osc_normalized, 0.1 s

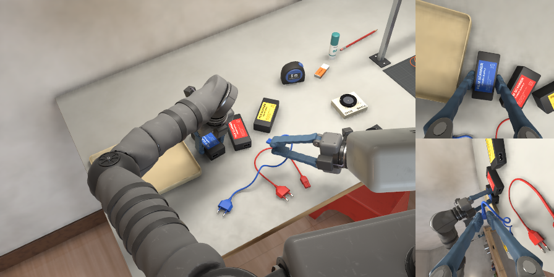R 529 16 106, 56 80 -23, -19 -14 -97, 8. L 648 173 23, 24 9 -97, 37 -93 0, 49. Camera -135 261 1010, 63 -7 -78, -19 -98 -7

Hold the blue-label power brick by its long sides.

[0.000, 0.000, 0.000, 0.000, 0.000, 0.000, 1.00, -0.006, -0.006, 0.069, 0.002, 0.002, 0.018, 0.49]
